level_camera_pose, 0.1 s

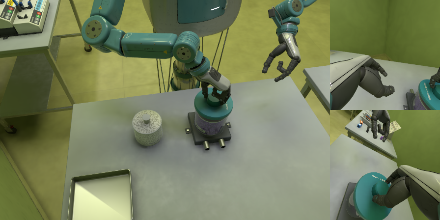R 149 624 516, -1 100 -1, 92 1 -40, 25, tips 23 19 124, 14 74 125, 6 44 64. L 342 574 580, -57 71 -42, -59 0 81, 21, tips 15 -22 124, 15 -72 126, 6 -44 75. Base. Camera 810, -2 80 60, 100 3 0
R537656379499600499592501460025t500500500i500500500m500500500 L586644395443571458441500581021t500500500i500500500m500500500 B500500500

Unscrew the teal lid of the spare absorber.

R538656380499600500600501504010t502537487i505468489m500501499
